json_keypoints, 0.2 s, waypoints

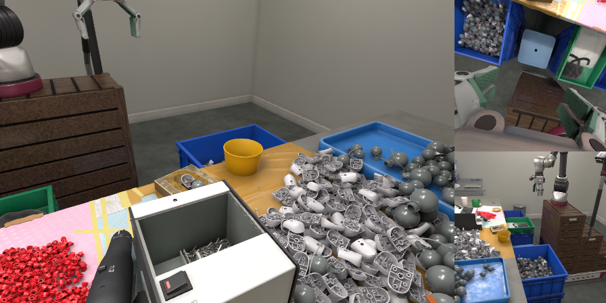R 591 198 1047, 0 0 -100, 0 -100 0, 112. Camera 1377 51 1131, -73 48 -48, 53 84 3
{"arm": {"points": [591.5, 198.4, 1167.2, 591.3, 264.4, 1047.2, 591.3, 132.4, 1047.2]}}

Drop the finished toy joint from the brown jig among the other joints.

{"arm": {"points": [604.9, 200.5, 1161.8, 604.2, 246.5, 1041.8, 605.0, 154.5, 1041.8]}}
